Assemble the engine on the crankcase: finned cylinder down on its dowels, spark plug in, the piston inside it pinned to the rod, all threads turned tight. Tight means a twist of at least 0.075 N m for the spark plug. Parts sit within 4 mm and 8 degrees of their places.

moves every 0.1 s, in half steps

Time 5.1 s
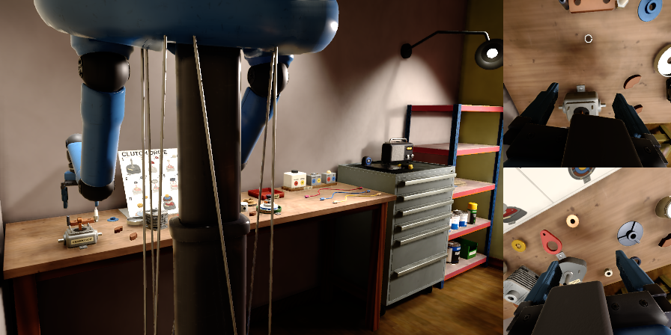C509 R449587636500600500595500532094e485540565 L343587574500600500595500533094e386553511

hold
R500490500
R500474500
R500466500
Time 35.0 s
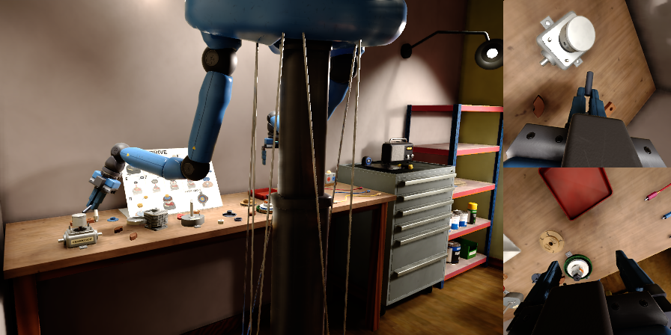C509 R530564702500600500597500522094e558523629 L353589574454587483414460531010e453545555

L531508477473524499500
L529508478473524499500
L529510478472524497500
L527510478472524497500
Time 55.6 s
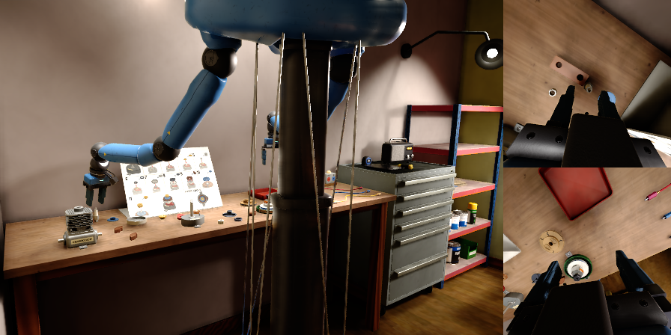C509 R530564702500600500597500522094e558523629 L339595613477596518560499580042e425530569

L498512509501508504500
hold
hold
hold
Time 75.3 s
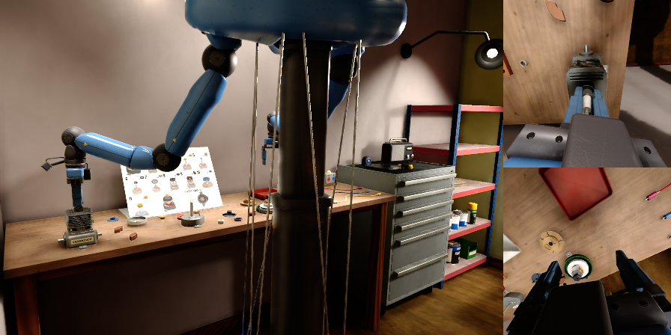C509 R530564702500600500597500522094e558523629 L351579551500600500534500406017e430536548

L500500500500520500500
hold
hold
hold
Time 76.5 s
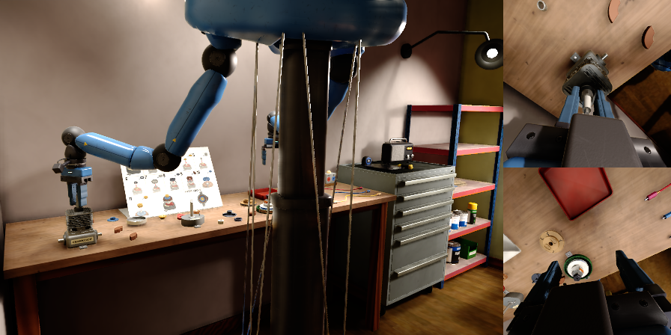C509 R530564702500600500597500522094e558523629 L352579551500600500597500474027e430536548

L500500500500396500500
L500500500500396500500
L500500500500396500500
L500498500500394500500
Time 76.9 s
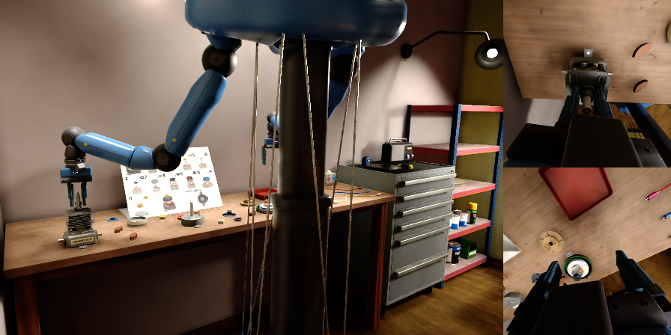C509 R530564702500600500597500522094e558523629 L351580552500600500586500552027e430536548

L502498499500394500500
L502500499500396500500
L500500500500396500500
L500500500500396500500
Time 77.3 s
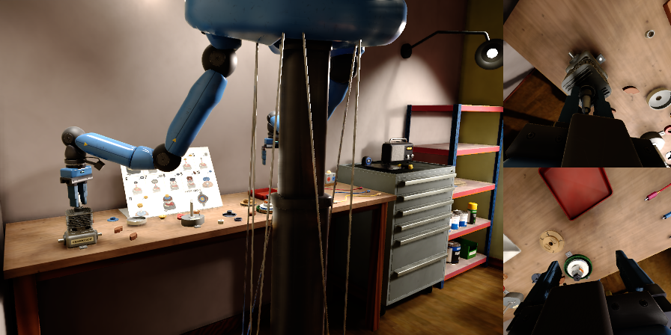C509 R530564702500600500597500522094e558523629 L352579552500600500521500598027e430536548

L500500500500396500500
L500500500500396500500
L499498498500396500500
L499498498500396500500
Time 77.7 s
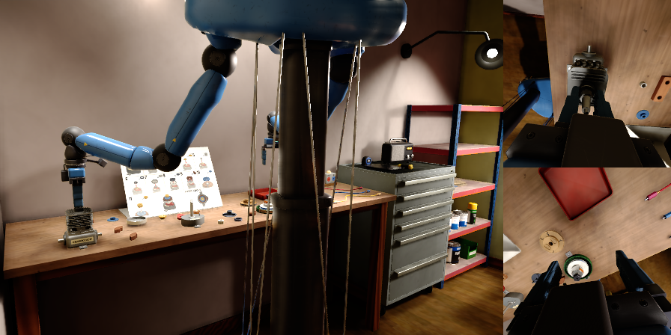C509 R530564702500600500597500522094e558523629 L351579552500600500445500583027e430536548

L500500500500396500500
L502500499500396500500
L502500499500396500500
L500500500500394500500
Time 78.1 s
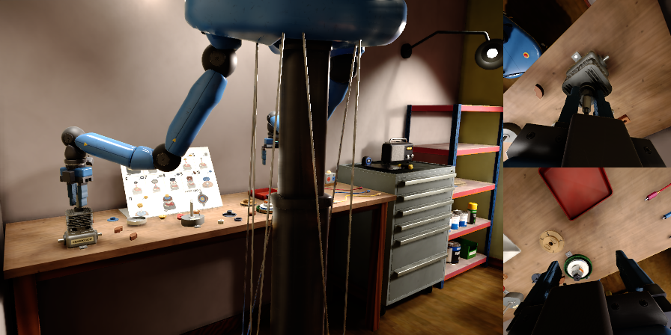C509 R530564702500600500597500522094e558523629 L352580551500600500402500518027e430536548

L500500500500394500500
L500498500501396502500
L500498500500404500500
L500500500500440500500
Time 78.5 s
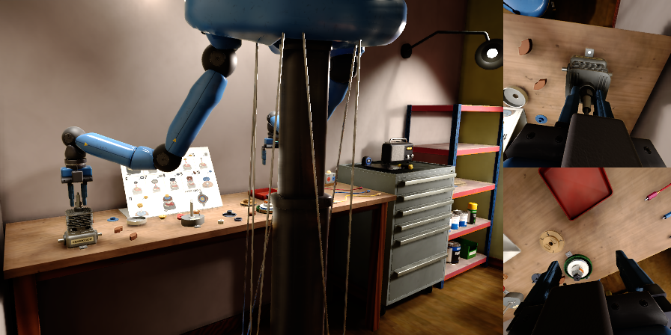C509 R530564702500600500597500522094e558523629 L352579552500600500418500443027e430536548

hold
L502500499500496500500
L502498499500500500472
hold
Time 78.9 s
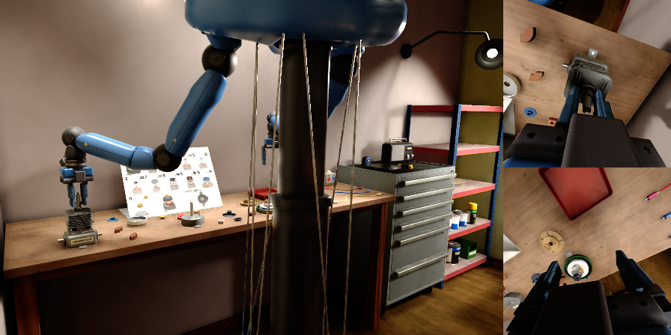C509 R530564702500600500597500522094e558523629 L352579552500600500423500436027e430537548

hold
hold
hold
hold
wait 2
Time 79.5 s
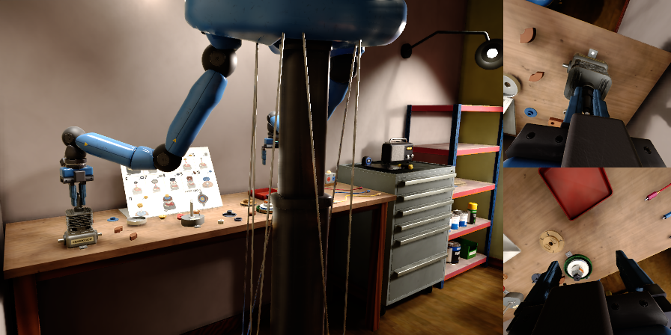C509 R530564702500600500597500522094e558523629 L352579552500600500423500436017e430537548

L500500500500544500500
L500500500500590500500
L500500500500604500500
L500500500500604500500
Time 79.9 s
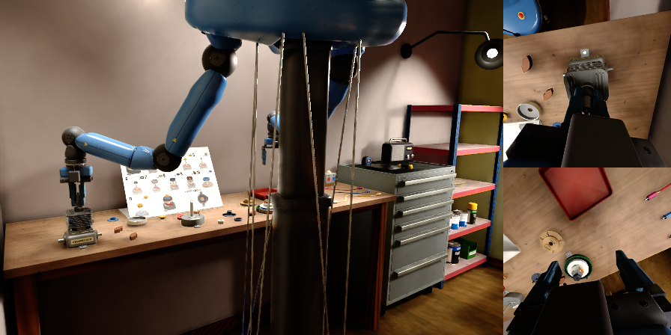C509 R530564702500600500597500522094e558523629 L352579552500600500403500475017e430536548

L500500500500604500500
L500500500500604500500
L500500500500604500500
L500500500500604500500
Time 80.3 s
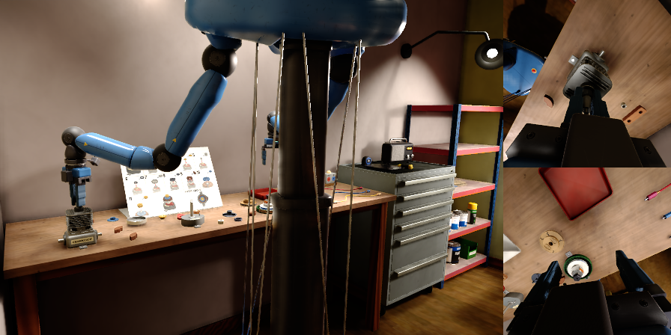C509 R530564702500600500597500522094e558523629 L352579552500600500420500561017e430536548

L500500500500604500500
L500500500500604500500
L500500500500604500500
L500500500500606500500
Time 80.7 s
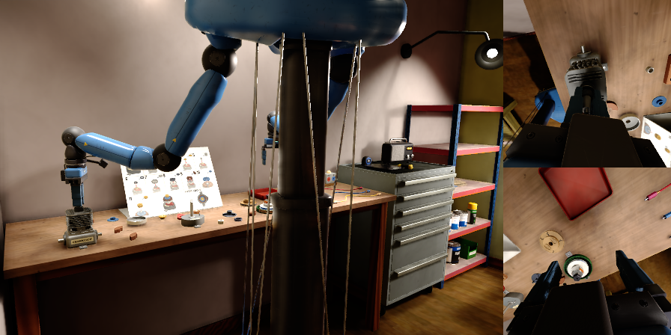C509 R530564702500600500597500522094e558523629 L352580552500600500478500598017e430536548

L500500500500604500500
L500500500500604500500
L500500500500604500500
L500500500502604499500
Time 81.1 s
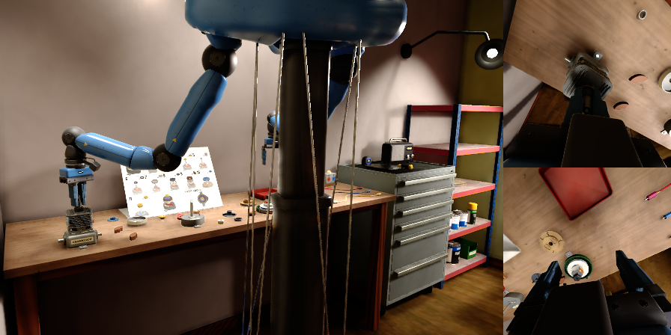C509 R530564702500600500597500522094e558523629 L352580552500600500564500577017e430536548

L500500500502604499500
L500500500500604500500
L500500500500606500500
L500500500500604500500
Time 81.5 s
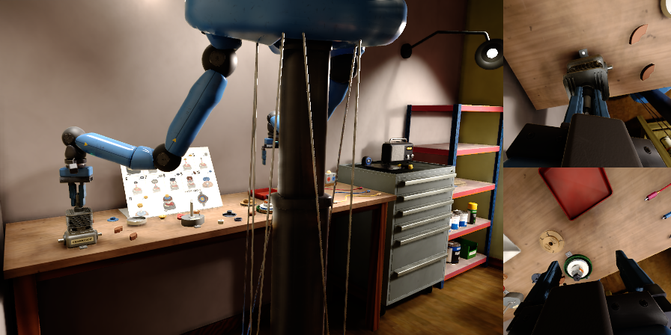C509 R530564702500600500597500522094e558523629 L352580552500600500598500517017e430536548

L500500500500604500500
L500500500500604500500
L500500500500604500500
L500500500500604500500
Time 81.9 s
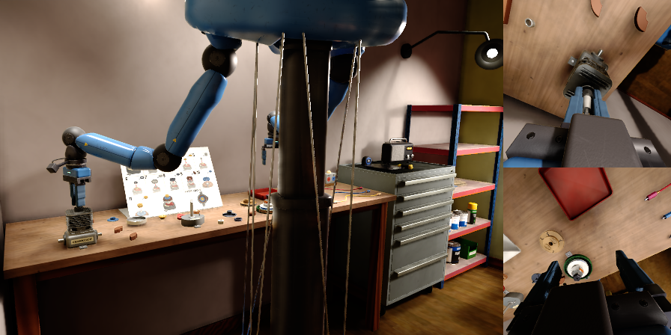C509 R530564702500600500597500522094e558523629 L352580552500600500581500441017e430537548

L500500500500604500500
L500500500500598500511
L499500498500560500500
L499500498500520500500
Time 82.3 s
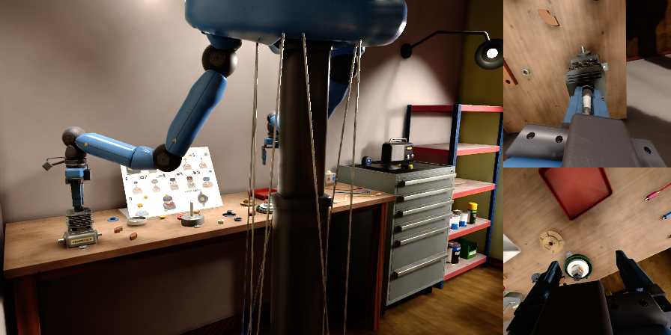C509 R530564702500600500597500522094e558523629 L352580552500600500518500402017e430537548

hold
L500500500
hold
L500500500500492500500
